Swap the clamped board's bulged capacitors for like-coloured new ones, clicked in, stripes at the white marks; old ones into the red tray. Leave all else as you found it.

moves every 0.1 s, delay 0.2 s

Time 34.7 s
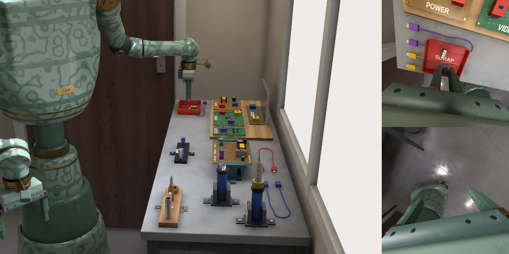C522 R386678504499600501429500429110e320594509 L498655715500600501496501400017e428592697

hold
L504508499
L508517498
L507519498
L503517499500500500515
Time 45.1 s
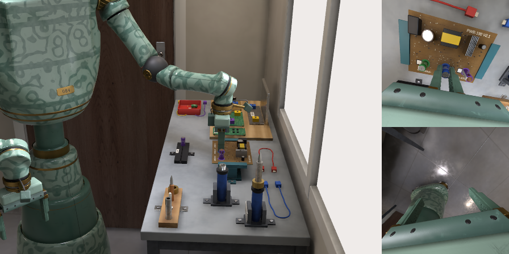C522 R386678504499600501429500429110e320594509 L525655582500600500495500400028e469599628

hold
hold
hold
L499490500
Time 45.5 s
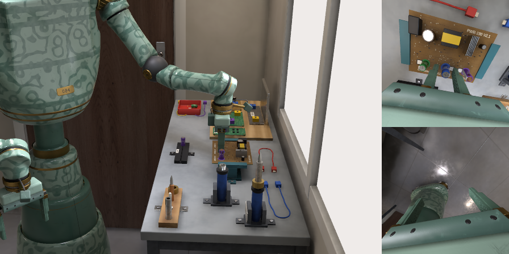C522 R386678504499600501429500429110e320594509 L525654582500600500495500400034e469598628

L499481499
L500478494
L500481488
L499488476
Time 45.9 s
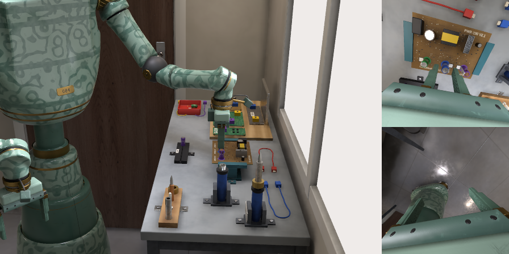C522 R386678504499600501429500429110e320594509 L525648582500600500495500400034e469598627

L498498469
L498508475
L499515486
L500517495500500500500
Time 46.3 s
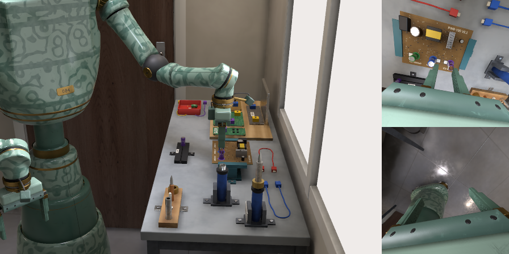C522 R386678504499600501429500429110e320594509 L524647571500600500495500400034e470594619

L500515499
L500509500
hold
hold
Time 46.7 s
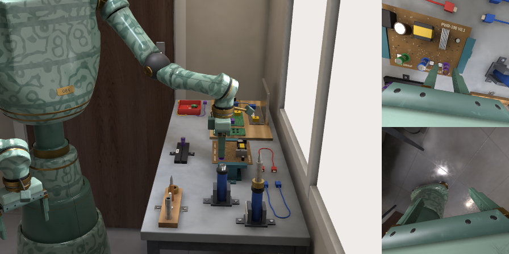C522 R386678504499600501429500429110e320594509 L524653569500600500495500400034e471593618

L500499501500500500466
hold
hold
hold
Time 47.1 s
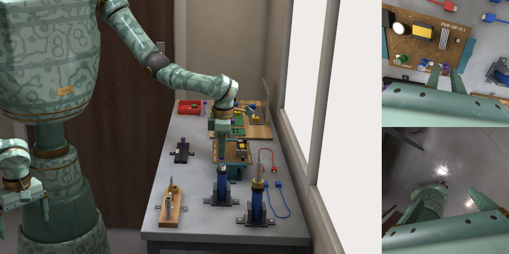C522 R386678504499600501429500429110e320594509 L524653569500600500495500400015e471593618

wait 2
L500495500
L500488500
L499476501
L498469505e498502504
L495476519
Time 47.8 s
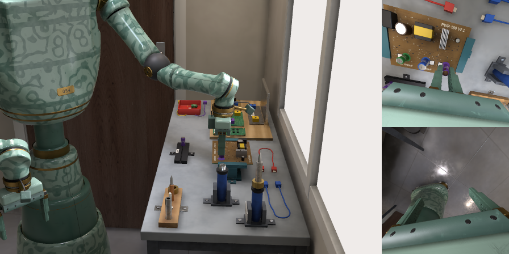C522 R386678504499600501429500429110e320594509 L525648569500600500495500400015e470594618

L494484533
L492493545
L490498552
L489500554
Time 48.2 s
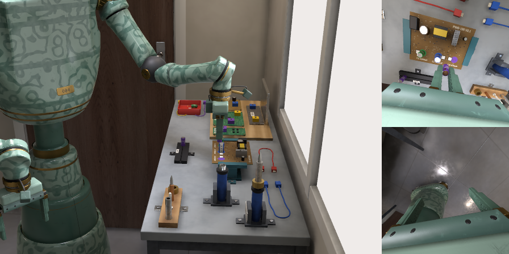C522 R386678504499600501429500429110e321594509 L522640582500600500495500400015e466599626

L489500554
L489501555
L489501555
L489501554
